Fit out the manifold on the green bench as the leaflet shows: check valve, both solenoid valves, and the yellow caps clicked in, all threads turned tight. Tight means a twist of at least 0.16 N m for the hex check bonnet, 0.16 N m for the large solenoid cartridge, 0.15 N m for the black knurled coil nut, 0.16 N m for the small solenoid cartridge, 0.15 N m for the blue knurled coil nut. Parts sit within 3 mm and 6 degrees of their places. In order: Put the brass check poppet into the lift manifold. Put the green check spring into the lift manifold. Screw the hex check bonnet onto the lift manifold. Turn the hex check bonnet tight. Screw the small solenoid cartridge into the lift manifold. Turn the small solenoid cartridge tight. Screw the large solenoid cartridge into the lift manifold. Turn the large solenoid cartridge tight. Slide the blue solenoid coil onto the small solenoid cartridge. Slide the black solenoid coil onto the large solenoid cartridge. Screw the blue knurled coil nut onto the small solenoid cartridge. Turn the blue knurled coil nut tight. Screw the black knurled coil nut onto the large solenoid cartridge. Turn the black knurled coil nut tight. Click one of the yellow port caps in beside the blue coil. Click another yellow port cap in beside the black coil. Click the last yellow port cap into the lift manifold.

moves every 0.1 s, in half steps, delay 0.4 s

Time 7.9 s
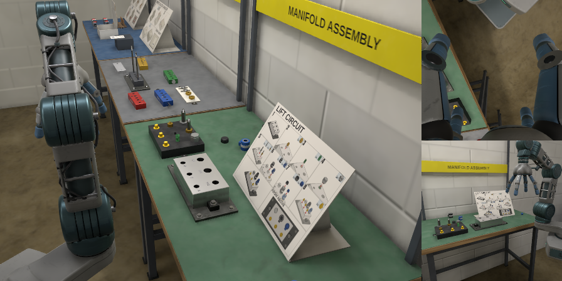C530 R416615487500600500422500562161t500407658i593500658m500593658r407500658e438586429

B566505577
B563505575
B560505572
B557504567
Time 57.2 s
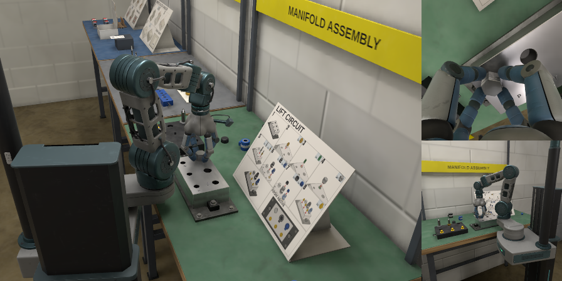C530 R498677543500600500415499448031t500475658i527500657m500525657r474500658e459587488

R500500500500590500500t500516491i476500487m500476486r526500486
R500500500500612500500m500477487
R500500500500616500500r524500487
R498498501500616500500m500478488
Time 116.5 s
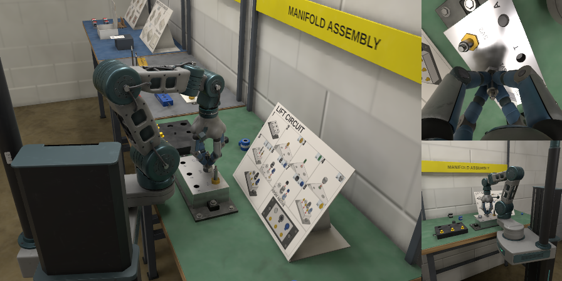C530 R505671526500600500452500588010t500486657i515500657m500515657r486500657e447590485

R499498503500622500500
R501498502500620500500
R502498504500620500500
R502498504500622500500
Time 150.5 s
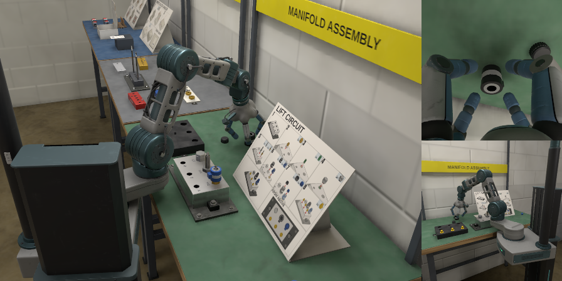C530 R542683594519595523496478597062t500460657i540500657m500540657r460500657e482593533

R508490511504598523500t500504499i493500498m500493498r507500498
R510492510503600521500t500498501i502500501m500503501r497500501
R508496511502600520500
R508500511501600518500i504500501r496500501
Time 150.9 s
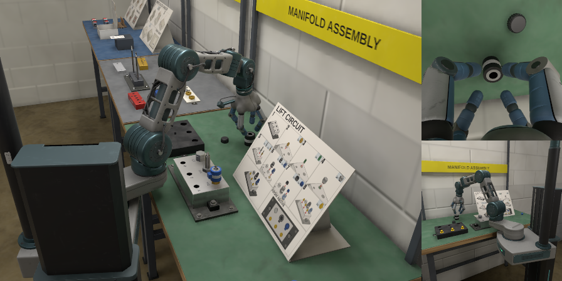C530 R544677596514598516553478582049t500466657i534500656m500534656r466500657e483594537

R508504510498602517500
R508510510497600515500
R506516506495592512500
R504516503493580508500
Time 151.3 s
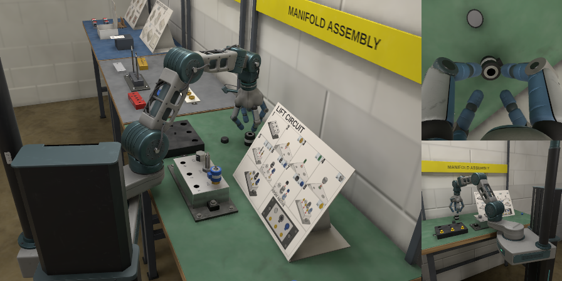C530 R545675598508599510596489525051t500465658i534500657m500534657r466500657e486599544

R501514502494564506500
R501510502497548504500
R501506502498526501500
hold
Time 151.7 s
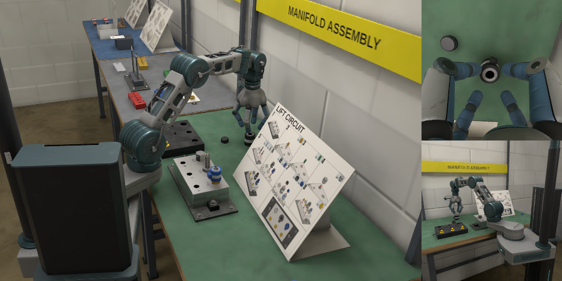C530 R546678599502600503591499458052t500464658i535500657m500536657r465500657e490605550

R500500500500500500500
hold
hold
hold
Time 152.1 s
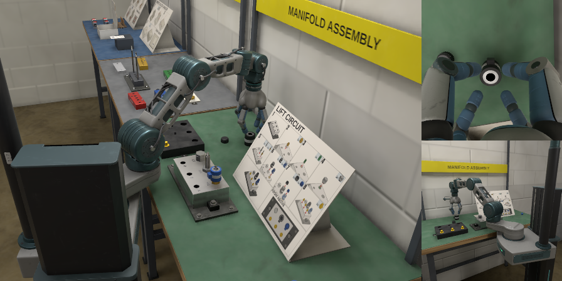C530 R547680599500600500574500433052t500464658i535500657m500536657r465500657e491608553

R498512496
R497526495
R497538495
R499542498t500506500i496500500m500495500r504500500
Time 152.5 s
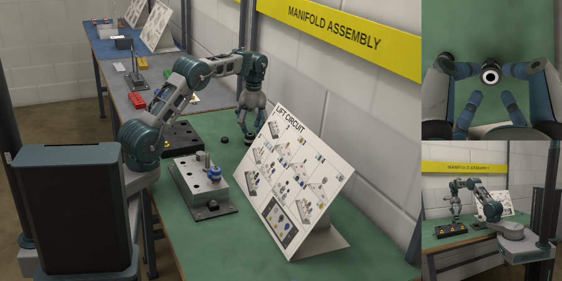C530 R547680599500600500575500433052t500464658i535500657m500536657r465500657e491609553

R500536500e508504498
R498524501t500506499i496500500r504500500
R499512498t500506499i496500500m500495500r504500500
Rt500501500i496500500m500495500r504500500
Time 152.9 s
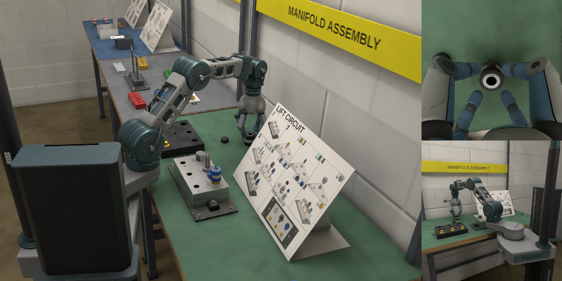C530 R546685598500600500575500434052t500464658i535500657m500536657r465500657e491608553

Ri496500500r504500500
R502500499i501500500m500501500r504500500
Rt500504499i497500499m500496499r503500499
Rt500509497i489500496m500489496r509500496
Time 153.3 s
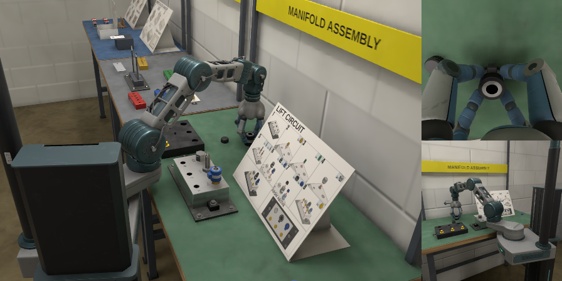C530 R546690599500600500575500434040t500471657i531500657m500530657r470500657e492609553

Rt500510496i486500495m500485494r512500495
R499488498500496500500
R500464496500490500500
R496440484500478500500i487500495m500486494r513500495
R491422466500466500500t500510496i485500494m500484493r514500494
R482422442500454500500t500511495i483500493m500482492r516500493
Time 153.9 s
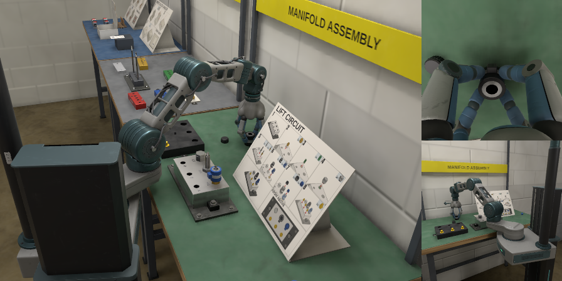C530 R546690599500600500575500434037t500472657i529500657m500528658r472500657e492609553

R475430420500442500500t500512495i482500492r517500492
R470444403500432500500
R466454391498426501500r516500493
R460460385498420501500
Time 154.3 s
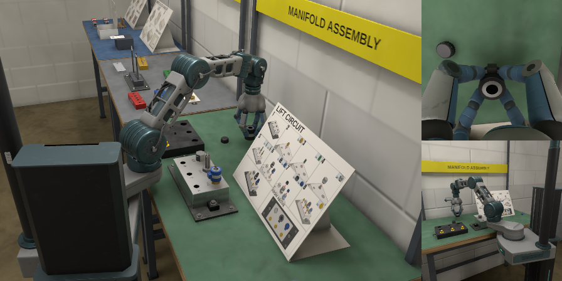C530 R545680595500600500584500446037t500472657i529500657m500528657r472500657e490605549

R451462385498416501500
R443464388498416501500e437472407
R435464394496416502500e433482407
R428464398496418502500
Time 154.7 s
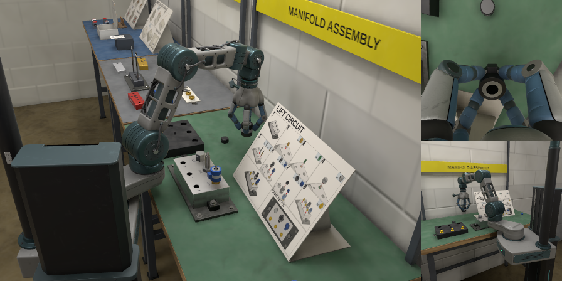C530 R539667576501600501599499489037t500473657i528500657m500528657r473500657e480592534

R422466404499422503500
R420468407499430503500
R420472412496438502500
R430482426496450502500
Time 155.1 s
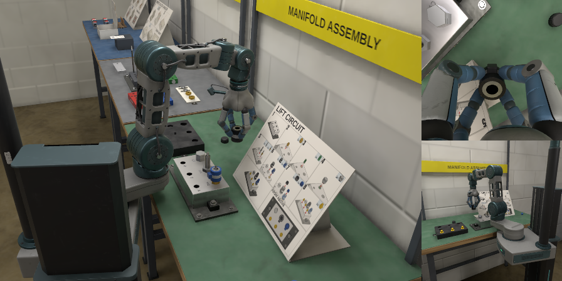C530 R528660553501600501588498548037t500473657i528500657m500528657r473500657e466586514

R449494448499466503500
R472502470499482503500
R488502486
hold
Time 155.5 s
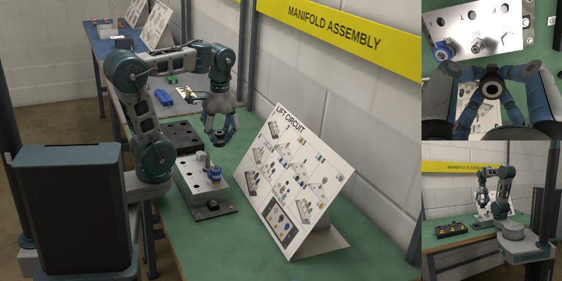C530 R512654533501600501553499585037t500473657i528500657m500528657r473500657e449588497

hold
hold
R500514500
R500528500500502500500
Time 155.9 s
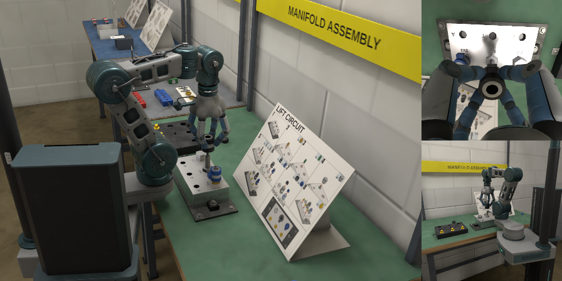C530 R504653526501600501538499593037t500473657i528500657m500528657r473500657e441592490

R500530500
R500524500
R500522500
R500526500
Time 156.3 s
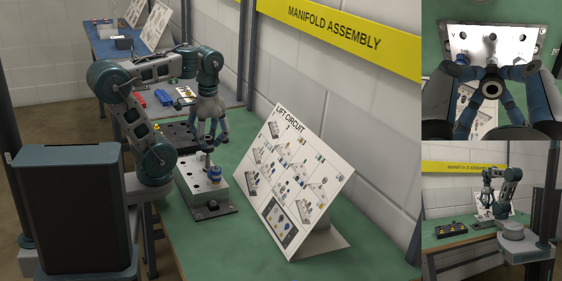C530 R504655526500600500538500592037t500473657i528500657m500528657r473500657e442591490

R500534500
R500540500
R500536500
R499526498
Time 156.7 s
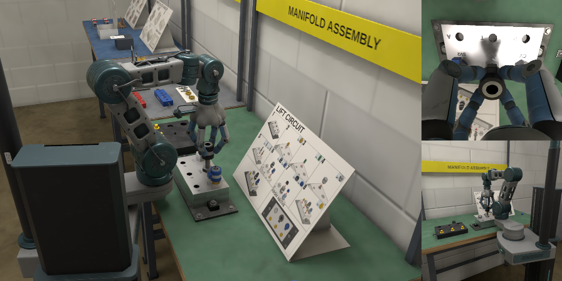C530 R504661526500600500539500592037t500473657i528500657m500528657r473500657e442591490

R497512499
hold
R500500500
hold
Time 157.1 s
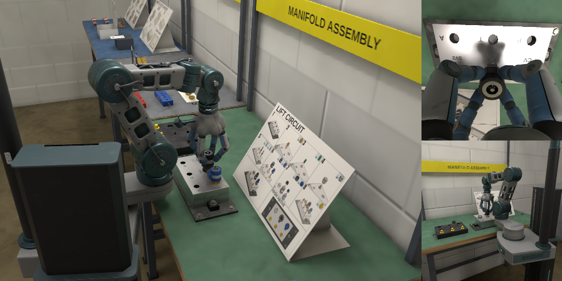C530 R505669526500600500539500592037t500473657i528500657m500528657r473500657e443591491

hold
Rt500506498i491500497m501490497r508500497
Rt500501500i499500500m500501500r499500500
Rt500498500i502500500m500502500r498500500
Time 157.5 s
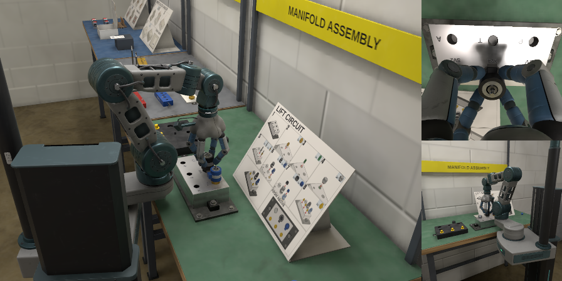C530 R504670526500600500539500592036t500473657i528500657m500528657r473500657e443591491

Rt500496500i504500500m500504500r496500500
Rt500494500i506500500m500506500r494500500
Rt500494500i506500500
Ri503500500
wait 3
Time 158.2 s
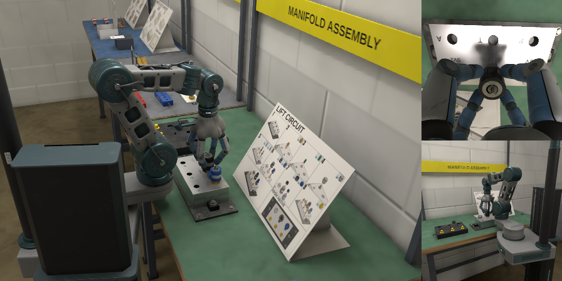C530 R505670526500600500539500592045t500468657i532500657m500532658r469500657e443591491

R500478500
R500456500t500505500i495500500m500494500r504500500
R501446497
R506450490500498500500i495500500m500494500r504500500
R517470468500494500500t500505500i495500500m500496500r504500500
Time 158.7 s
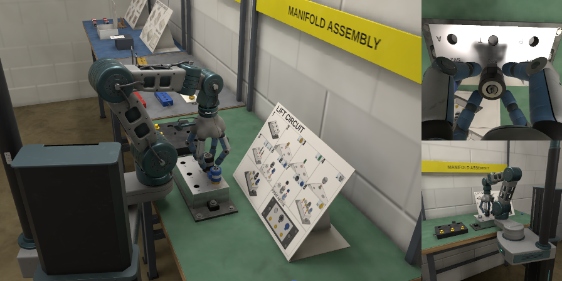C530 R504670526500600500539500592053t500464657i536500657m500536658r465500657e443591491

R529492445498490501500t500501500i498500500m500497499r501500500
R541506421498486501500t500505499i492500498m500491497r507500498
R550512404500482500500t500502500i497500499m500496499r503500500
R553516396500478500500t500506498i491500497m500491497r509500497
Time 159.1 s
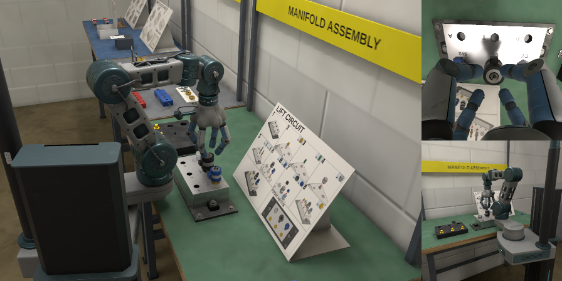C530 R505660524501600500538499593042t500469657i531500657m500530658r469500657e441591490

R554518395500474500500t500501500i499500500m500500501r501500500
R555518397499474498500t500499500i503500501m500504501r498500501
R554518395499472498500t500497501i505500502m500506502
R553518393499472498500t500498501
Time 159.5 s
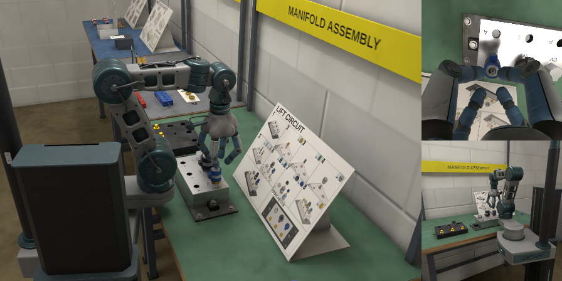C530 R514661507500600501527499596032t500473657i525500656m500524656r474500656e444590488

R556520394497470499500
R556520394496470497500
R554520395498470496500
R554518395499470498500
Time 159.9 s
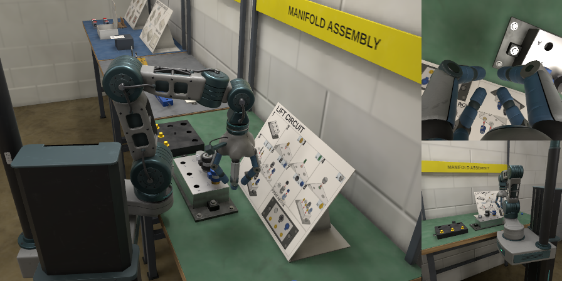C530 R525665485499600501507499600034t500473657i526500657m500526657r473500657e453587483

R554520395499470498500
R557522396499472498500
R555524397499472498500
R555528397498474496500
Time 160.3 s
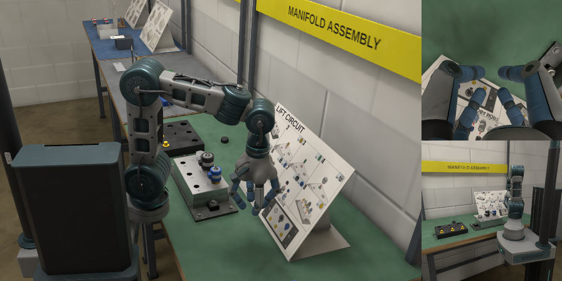C530 R537669463499600501486499599036t500472657i527500657m500527657r473500657e466586475

R554534400498476496500
R549540410499480498500
R542548422499482498500
R529546450498488496500
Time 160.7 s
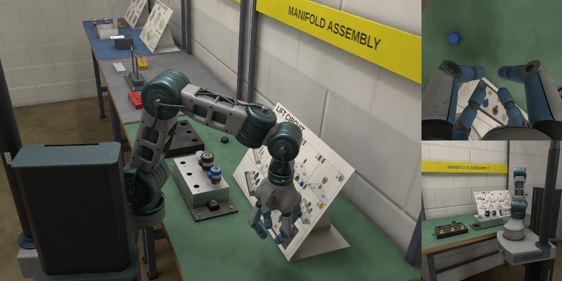C530 R548674441499600501465499594036t500472657i527500657m500527657r473500657e481589464

R515538473496492497500
R507522492
hold
hold
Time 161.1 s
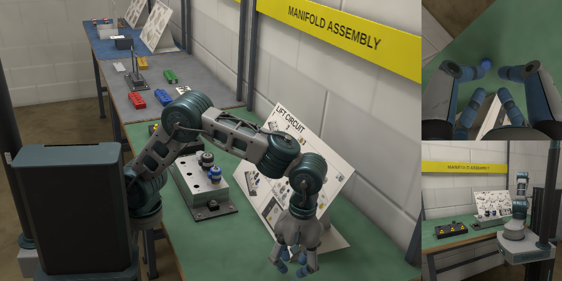C530 R557682423499600501452499588036t500472657i527500657m500527657r473500657e494597452

hold
hold
R499518503
R498536501t500505500i495500500m500495500r504500500e505508488
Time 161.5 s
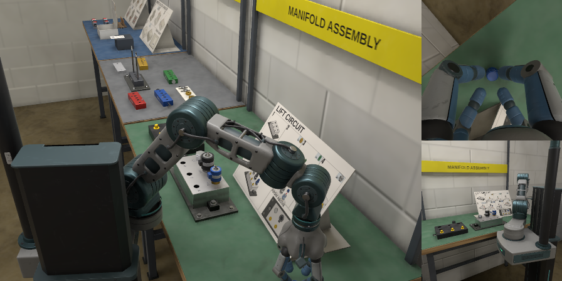C530 R559686420500600500450500587036t500472657i527500657m500527657r473500657e496600450

R498540501
R500532500t500505500i495500500m500495500r504500500
R499518503t500505500i495500500m500495500r504500500
Rt500505500i495500500m500495500r504500500
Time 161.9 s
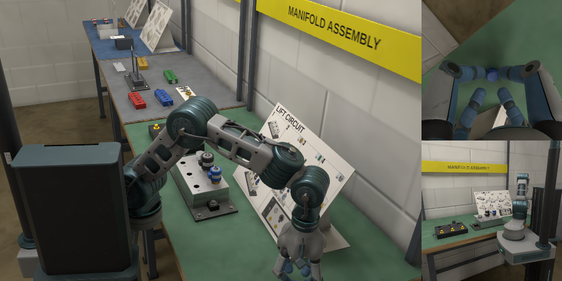C530 R558689421500600499450500587036t500472657i527500657m500527657r473500657e497600450

Rt500505500i495500500m500495500r504500500
Rt500501500i498500500m500499500r504500500
Rt500500499i500500499m500500499r505500500
Rt500504498i495500497m500494497r503500498
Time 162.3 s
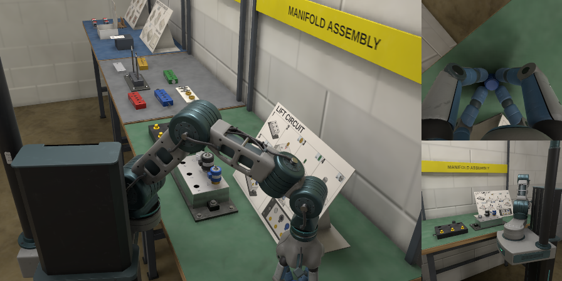C530 R558694421500600499450500587023t500479658i521500658m500521657r478500657e498601449

Rt500508497i489500495m500489495r508500496
R497490504500498500500t500508497i488500495m500488495r508500495
R495470512500494500500
R483454532500486500500
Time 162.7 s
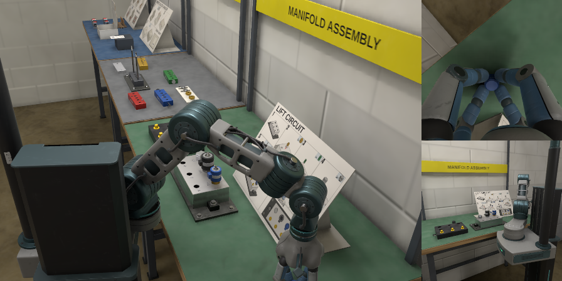C530 R558694421500600499450501587022t500480658i520500658m500520658r481500658e498601449

R468446558501476502500
R456444581501466502500
R449448594501460502500t500508497i488500495m500488495r509500496
R446454600501456502500t500509496i487500494m500487494r511500495
